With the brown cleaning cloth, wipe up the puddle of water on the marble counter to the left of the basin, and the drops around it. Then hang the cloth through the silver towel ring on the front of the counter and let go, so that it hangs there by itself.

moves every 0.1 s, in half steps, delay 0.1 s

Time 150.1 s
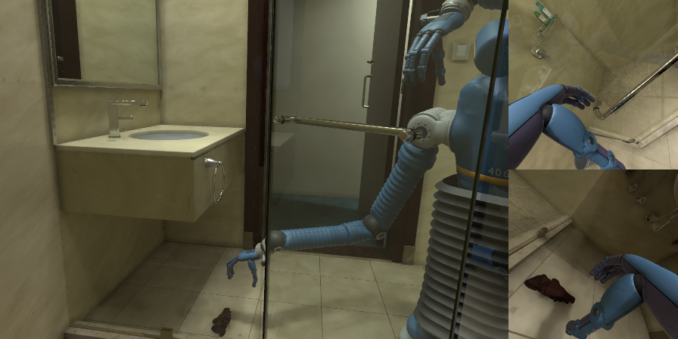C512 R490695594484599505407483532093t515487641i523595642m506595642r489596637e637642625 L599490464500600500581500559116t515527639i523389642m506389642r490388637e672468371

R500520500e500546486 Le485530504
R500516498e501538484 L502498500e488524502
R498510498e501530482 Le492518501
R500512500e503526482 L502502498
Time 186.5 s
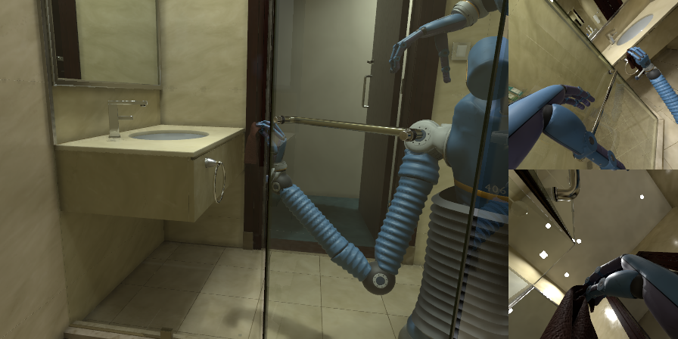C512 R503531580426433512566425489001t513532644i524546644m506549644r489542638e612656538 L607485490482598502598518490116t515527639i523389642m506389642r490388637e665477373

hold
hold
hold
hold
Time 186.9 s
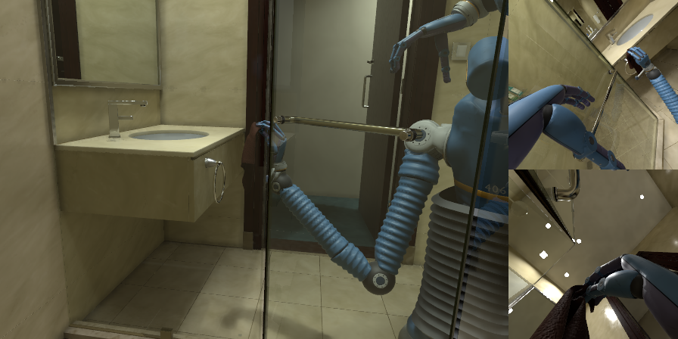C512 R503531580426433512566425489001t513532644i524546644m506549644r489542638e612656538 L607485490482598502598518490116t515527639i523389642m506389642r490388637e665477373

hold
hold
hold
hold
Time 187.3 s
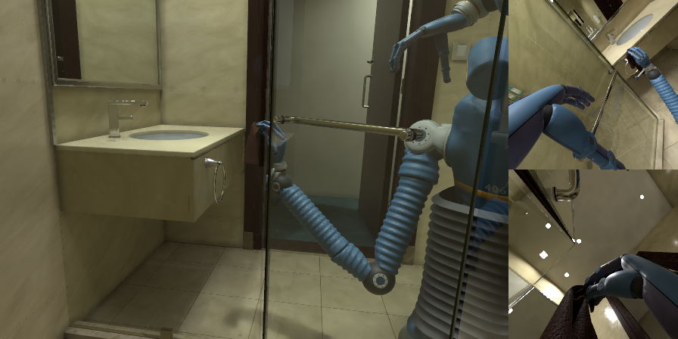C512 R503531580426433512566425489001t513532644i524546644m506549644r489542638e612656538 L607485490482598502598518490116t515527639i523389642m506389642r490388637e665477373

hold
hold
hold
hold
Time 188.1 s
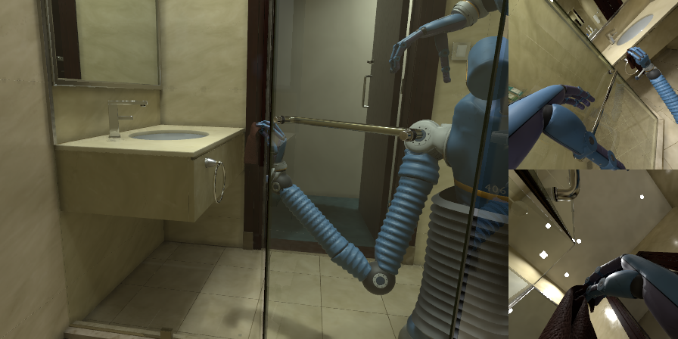C512 R503531580426433512566425489001t513532644i524546644m506549644r489542638e612656538 L607485490482598502598518490116t515527639i523389642m506389642r490388637e665477373

hold
hold
hold
hold
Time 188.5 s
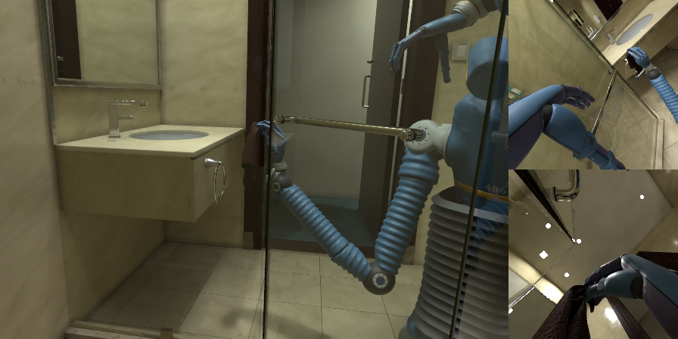C512 R503531580426433512566425489001t513532644i524546644m506549644r489542638e612656538 L607485490482598502598518490116t515527639i523389642m506389642r490388637e665477373

hold
hold
hold
hold
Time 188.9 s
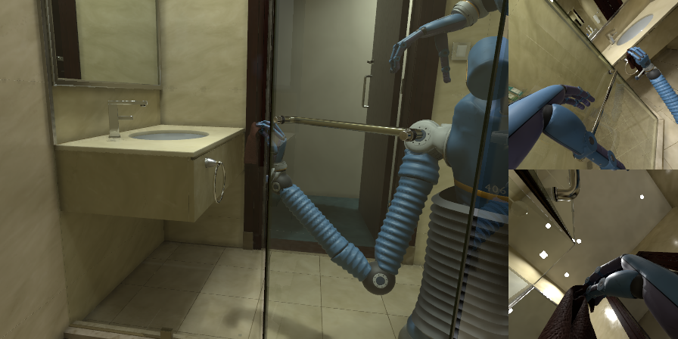C512 R503531580426433512566425489001t513532644i524546644m506549644r489542638e612656538 L607485490482598502598518490116t515527639i523389642m506389642r490388637e665477373

hold
hold
hold
hold
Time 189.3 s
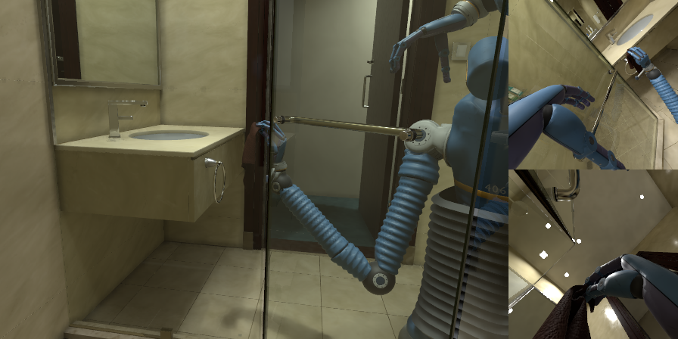C512 R503531580426433512566425489001t513532644i524546644m506549644r489542638e612656538 L607485490482598502598518490116t515527639i523389642m506389642r490388637e665477373

hold
hold
hold
hold
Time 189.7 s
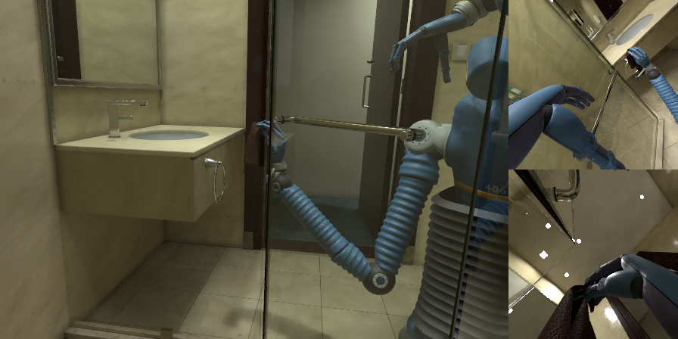C512 R503531580426433512566425489001t513532644i524546644m506549644r489542638e612656538 L607485490482598502598518490116t515527639i523389642m506389642r490388637e665477373

hold
hold
hold
hold
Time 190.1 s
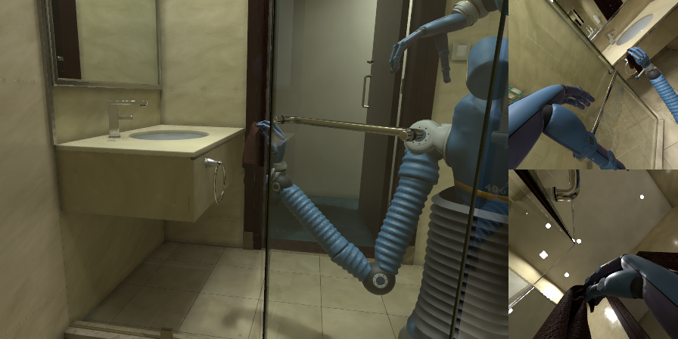C512 R503531580426433512566425489001t513532644i524546644m506549644r489542638e612656538 L607485490482598502598518490116t515527639i523389642m506389642r490388637e665477373

hold
hold
hold
R445488511e457494539
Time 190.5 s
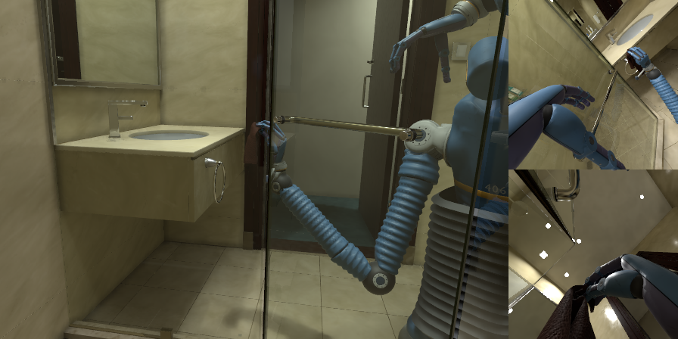C512 R503531580426433512566425489001t513532644i524546644m506549644r489542638e612656538 L607485490482598502598518490116t515527639i523389642m506389642r490388637e665477373

R391484522e412476552
R376498526500498500500
R399528520
R464588506
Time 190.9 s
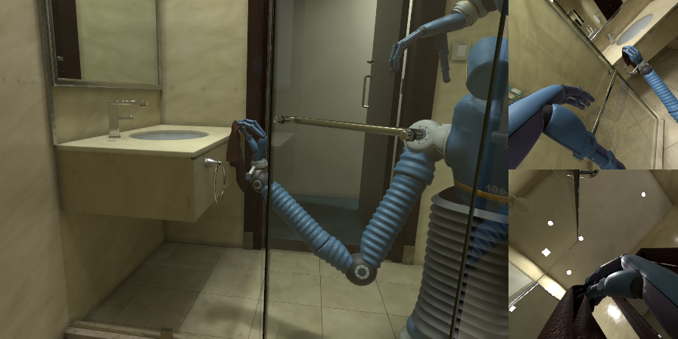C512 R482531584427433511566426490001t513532644i524546644m506549644r489542638e599652545 L607485490482598501598518490116t515527639i523389642m506389642r490388637e665477373

R525640496e585536474
R537660494498500489500e609544480
R514638498495500481500e597540514
R483582503494500473500
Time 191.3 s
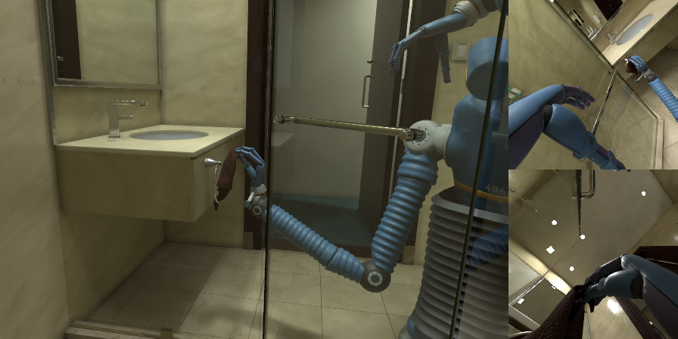C512 R483561584423437512562422491001t513532644i524546644m506549644r489542638e610657543 L607485490482598502598518490116t515527639i523389642m506389642r490388637e665477373

R461526506495500469500
R469496503498500477500
hold
hold
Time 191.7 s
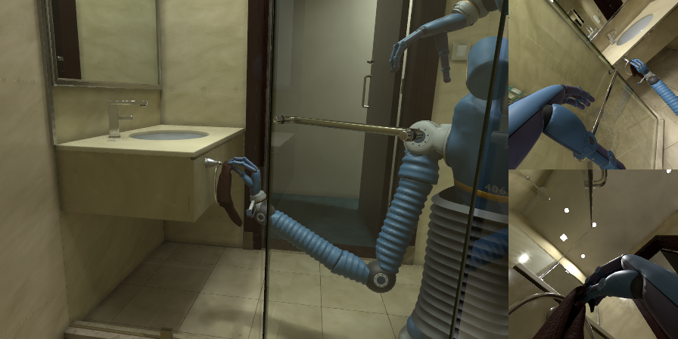C512 R477569585413452513548412493001t513531644i524546644m506549644r489542638e617660547 L607485490482598502598518490116t515527639i523389642m506389642r490388637e665477373

hold
hold
hold
R502494500
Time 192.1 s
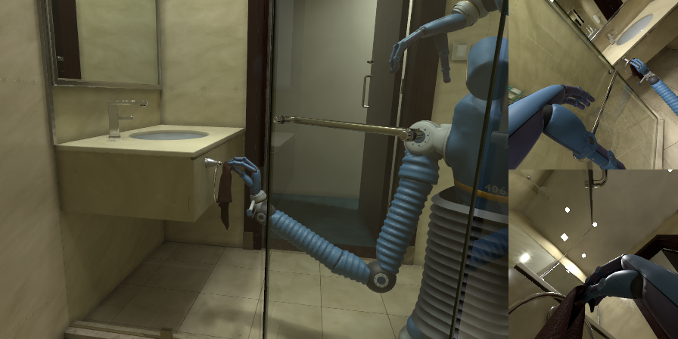C512 R477569585413452513548412493001t513531644i524546644m506549644r489542638e617660548 L607485490482598502598518490116t515527639i523389642m506389642r490388637e665477373

hold
hold
hold
hold
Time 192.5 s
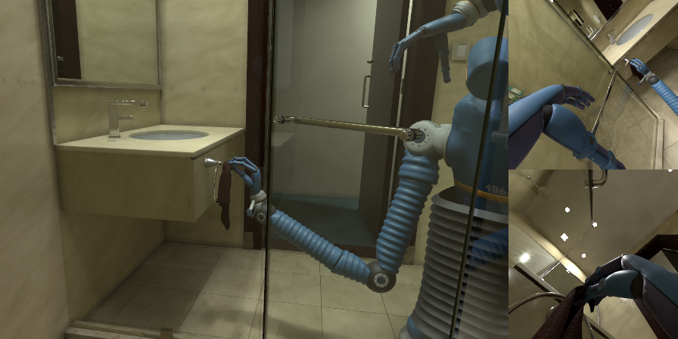C512 R477569585413452513548412493001t513531644i524546644m506549644r489542638e617660548 L607485490482598502598518490116t515527639i523389642m506389642r490388637e665477373

hold
hold
hold
hold
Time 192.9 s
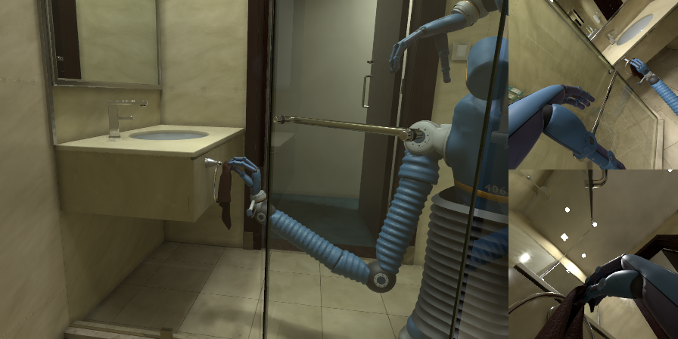C512 R477569585413452513548412493001t513531644i524546644m506549644r489542638e617660548 L607485490482598502598518490116t515527639i523389642m506389642r490388637e665477373

hold
hold
hold
hold
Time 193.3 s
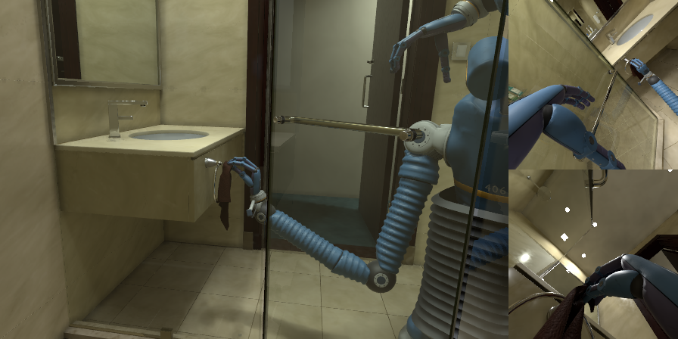C512 R477569585413452513548412493001t513531644i524546644m506549644r489542638e617660548 L607485490482598502598518490116t515527639i523389642m506389642r490388637e665477373

hold
hold
hold
hold
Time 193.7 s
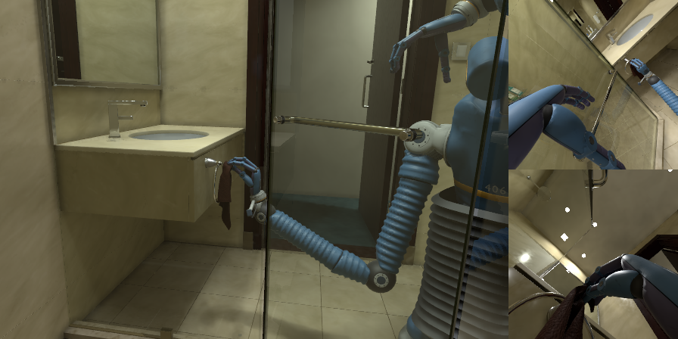C512 R477569585413452513548412493001t513531644i524546644m506549644r489542638e617660548 L607485490482598502598518490116t515527639i523389642m506389642r490388637e665477373

hold
hold
hold
hold
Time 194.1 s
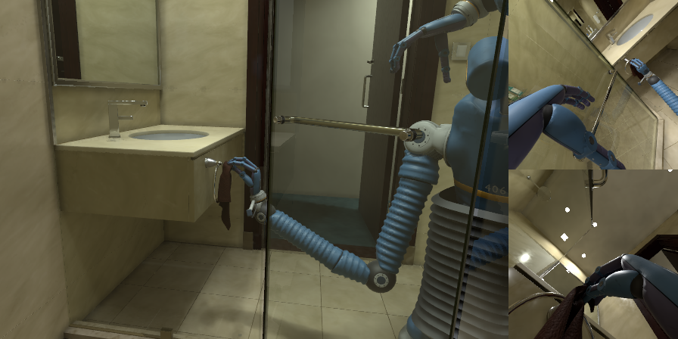C512 R477569585413452513548412493001t513531644i524546644m506549644r489542638e617660548 L607485490482598502598518490116t515527639i523389642m506389642r490388637e665477373

R511482498501500508500
R523468498502498514500
R533454497502496523500
R539446496504494527500
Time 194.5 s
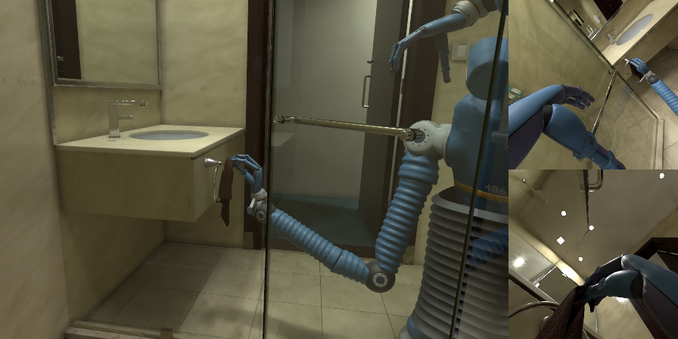C512 R481563585418444511556417493001t513531644i524546644m506549644r489542638e616660548 L607485490482598502598518490116t515527639i523389642m506389642r490388637e665477373

R539440494505494531500
R539440494505496533500
R533448495502496535500
R527456496502494535500
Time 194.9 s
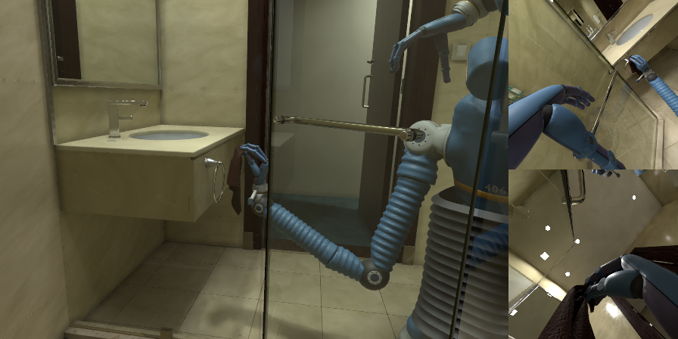C512 R489552583431428507571430493001t513532644i524546644m506549644r489542638e612659549 L607485490482598502598518490116t515527639i523389642m506389642r490388637e665477373

R521462497502494535500
R521460497502494535500e449478500
R521462497503494533500e452478498
R519462497503494531500t503520498e455478505
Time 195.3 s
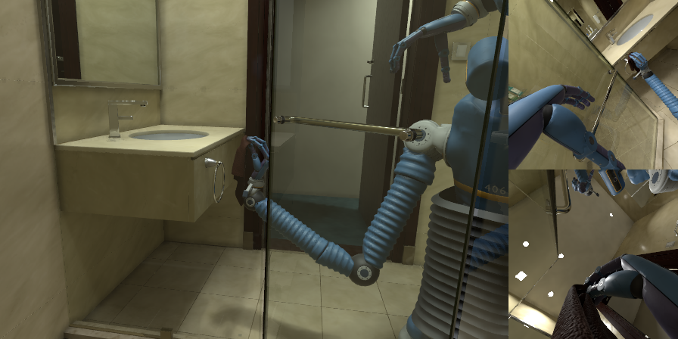C512 R495543582453412503588453496001t513532644i524546644m506549644r489542638e600654549 L607485490482598502598518490116t515527639i523389642m506389642r490388637e665477373

R517466497502496527500e463486526
R514470498500496522500m500489494e475492542
R510480500501498516500e483496544
R509482497502498512500e487496532
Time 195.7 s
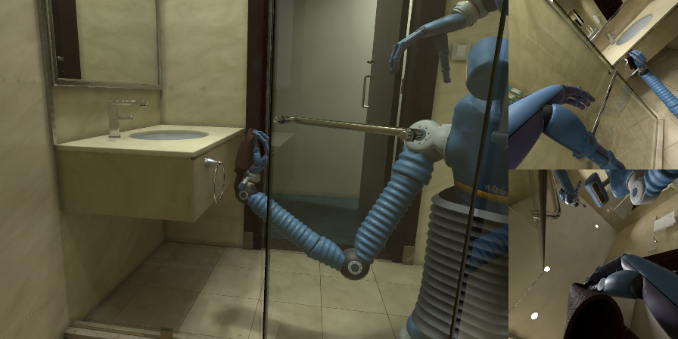C512 R498538582467406501594467498001t513532644i524546644m507549645r489542638e595652554 L607485490482598502598518490116t515527639i523389642m506389642r490388637e665477373

Re493498519
R502494498500500502500i496486493
R502494500
hold
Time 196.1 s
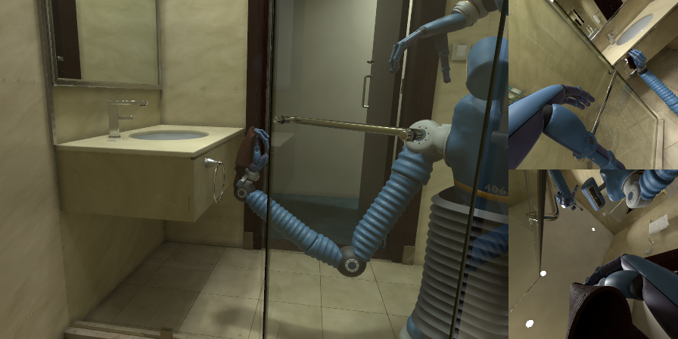C512 R499537582471404500596471498001t514532644i524546644m507549645r489542638e593651558 L607485490482598502598518490116t515527639i523389642m506389642r490388637e665477373

hold
hold
hold
hold
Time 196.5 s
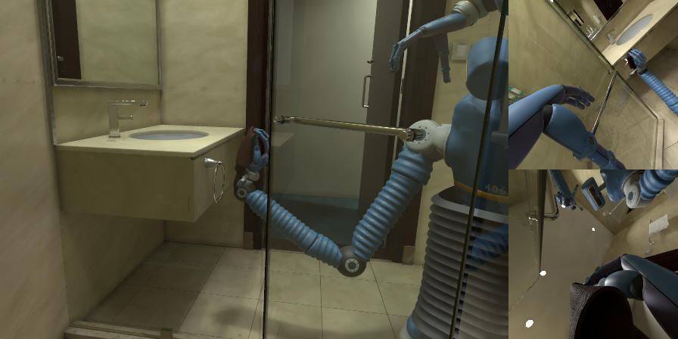C512 R499537582471404501596471498001t514532644i524546644m507549645r489542638e593651558 L607485490482598502598518490116t515527639i523389642m506389642r490388637e665477373

hold
hold
hold
R503514505501498494500e523516530
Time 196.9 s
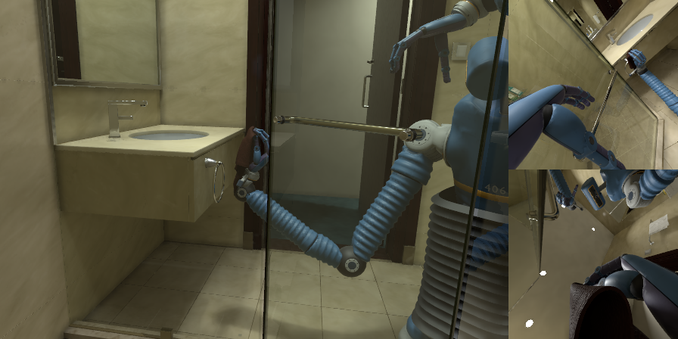C512 R499537582471404501596471498001t514532644i524546644m507549645r489542638e593651558 L607485490482598502598518490116t515527639i523389642m506389642r490388637e665477373

R505534509500496486500e549530561
R506554515502494478500e573540585
R507564517503492472500e586538583
R507574519503490468500e596534591
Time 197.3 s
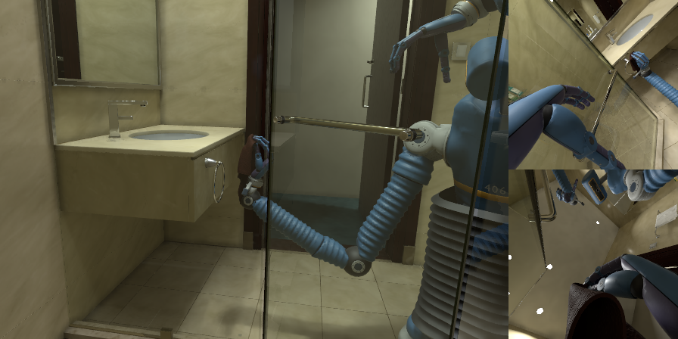C512 R499546584459409499591459501001t514532644i524546644m507549644r489542638e602656569 L607485490482598502598518490116t515527639i523389642m506389642r490388637e665477373

R505578519504490466500e597528577
R505580519504490464500e593522560
R503580517502490464500m498489495e589514572
R502580514502490466500e583508573
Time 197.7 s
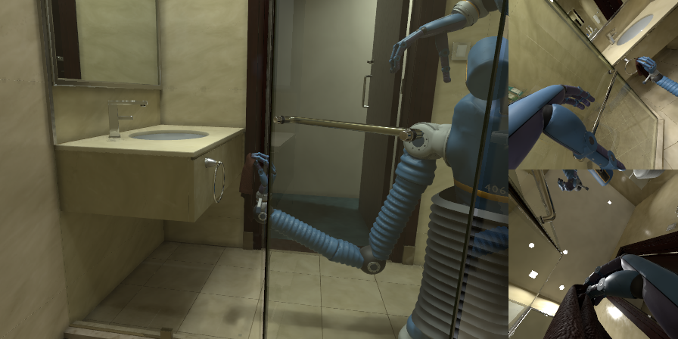C512 R498564588437422493577437506001t514532644i524546644m507549644r489542638e622662585 L607485490482598502598518490116t515527639i523389642m506389642r490388637e665477373

R498578514504490466500t503521498
R494578509504492464500
R491578507506494464500
R488578502508496465500
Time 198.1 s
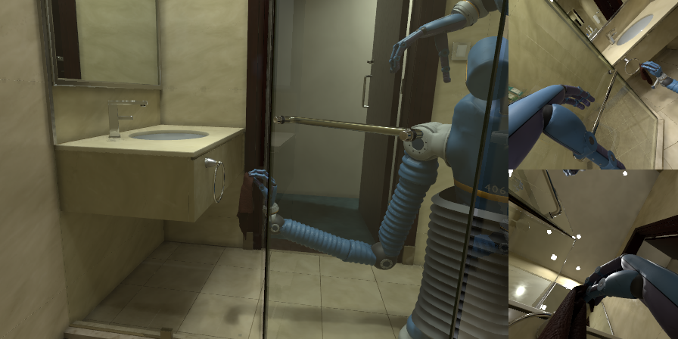C512 R496583590420441487558419509001t513531644i524546643m506549644r489542638e639664598 L607485490482598502598518490116t515527639i523389642m506389642r490388637e665477373

R484578499508496465500
R482578497508496465500
R479576494508496465500
R477576494508496463500
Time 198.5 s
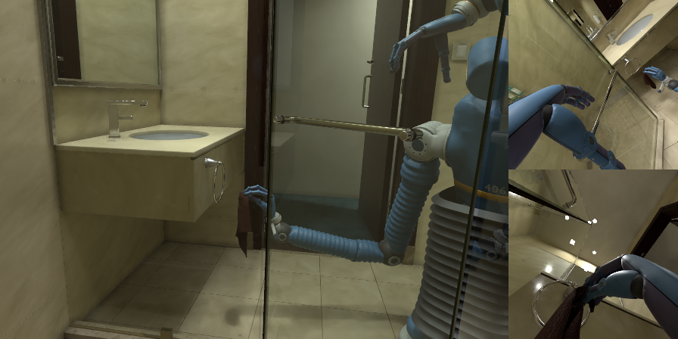C512 R491604589407468481532405505001t513531644i524545643m506548644r489542638e650662607 L607485490482598502598518490116t515527639i523389642m506389642r490388637e665477373

R477576492508496463500
R477574492508496465500
R477574492508496465500
R475574492508496465500
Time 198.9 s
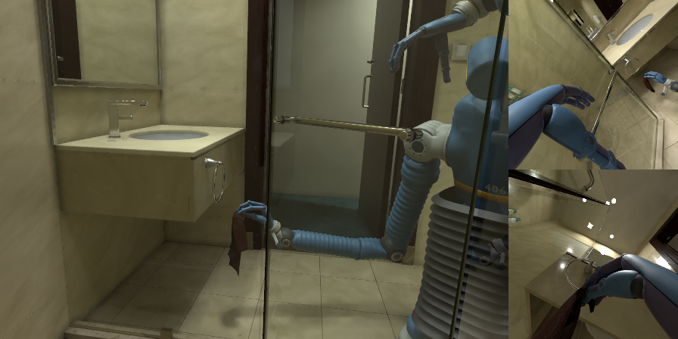C512 R485623588403494477506400500001t513531644i524545643m506548644r489542638e654660614 L607485490482598502598518490116t515527639i523389642m506389642r490388637e665477373

R477572492508496465500
R479560494507498471500
R483548495506498475500
R487538494505498481500
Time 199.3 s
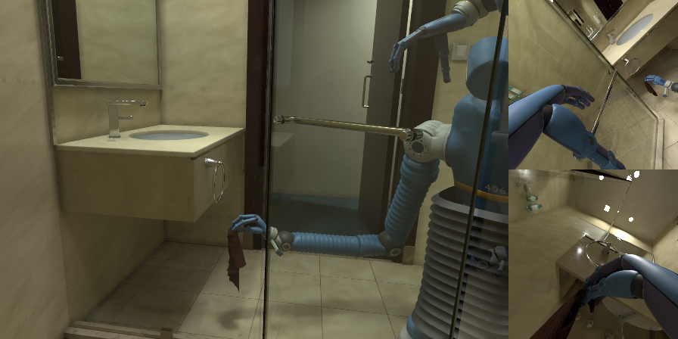C512 R481637586404515475486401496001t513531644i524545643m506548644r489542638e654658619 L607485490482598502598518490116t515527639i523389642m506389642r490388637e665477373

R490526496504498487500
R496512499501500492500
R500500500501500496500
hold
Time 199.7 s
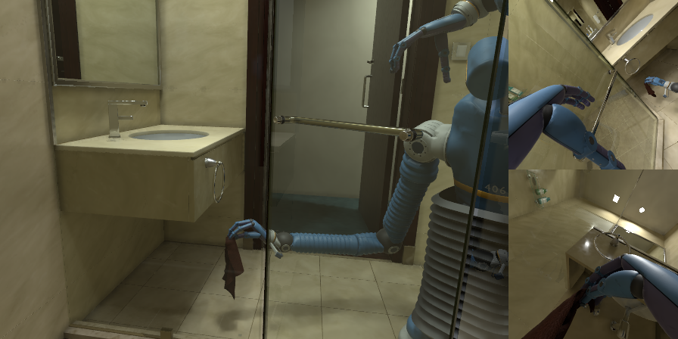C512 R479643586406524475477403494001t513531644i524545643m506548644r489542638e653657622 L607485490482598502598518490116t515527639i523389642m506389642r490388637e665477373

hold
hold
hold
R500496498
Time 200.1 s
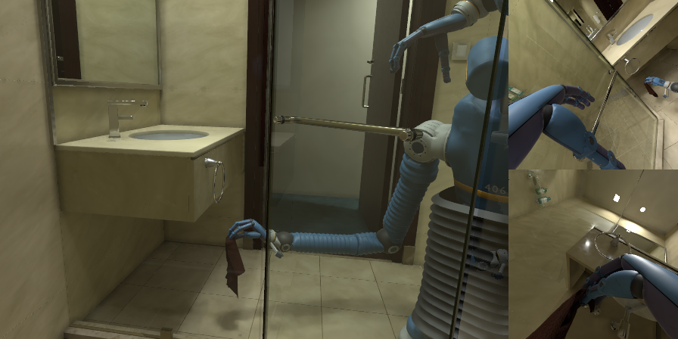C512 R479643586406524475477403493001t513531644i524545643m506548644r489542638e653657622 L607485490482598502598518490116t515527639i523389642m506389642r490388637e665477373

hold
hold
hold
hold
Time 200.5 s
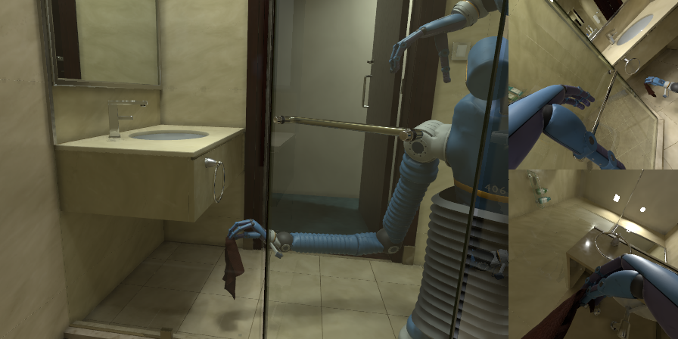C512 R479643586406524475477403493001t513531644i524545643m506548644r489542638e653657622 L607485490482598502598518490116t515527639i523389642m506389642r490388637e665477373

hold
Rr501504500
hold
Rr501504500
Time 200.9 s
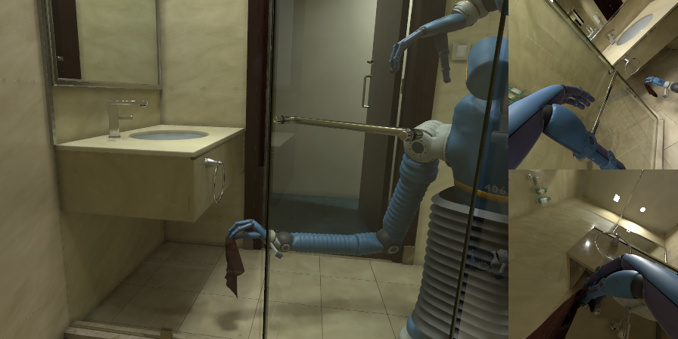C512 R479643586406524475477403493001t513531644i524545643m506548644r490544637e653657622 L607485490482598502598518490116t515527639i523389642m506389642r490388637e665477373

Rr501508504
Rr500508504
Rr499508503
Rr499509503
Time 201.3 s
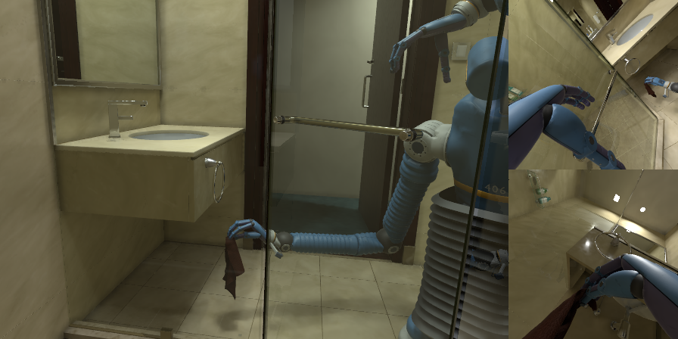C512 R479643586406524475477403493001t513531644i524545643m506548644r491552641e653657622 L607485490482598502598518490116t515527639i523389642m506389642r490388637e665477373

Rr499509503
Rr499509503
Rr499509502
Rr499509502
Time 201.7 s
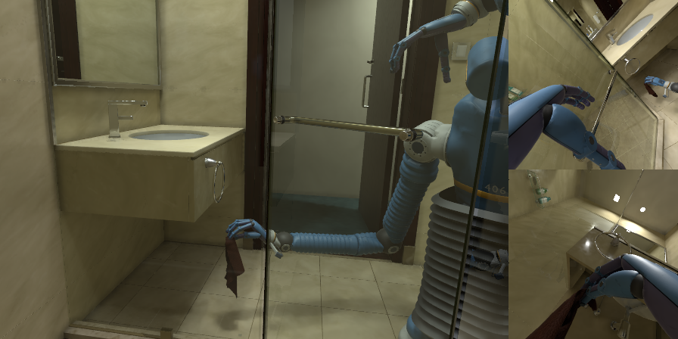C512 R479643586406524475477403493001t513531644i524545643m506548644r489565645e653657622 L607485490482598502598518490116t515527639i523389642m506389642r490388637e665477373

Rr500509502
Rr500509501
Rr500509501
Rr499509501
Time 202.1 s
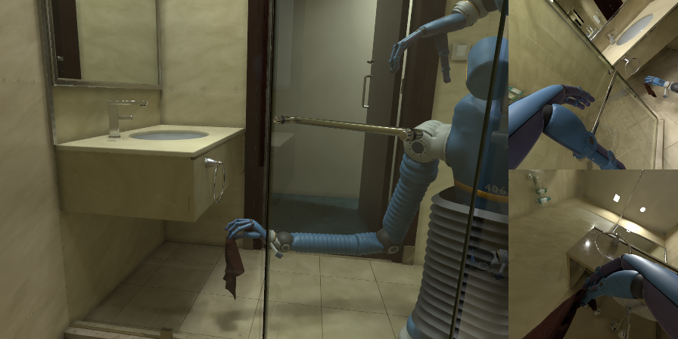C512 R479643586406524475477403493001t513531644i524545643m506548644r489575647e653657622 L607485490482598502598518490116t515527639i523389642m506389642r490388637e665477373

Rr499509501
Rr499509500
Rr500510500
Rr500510500
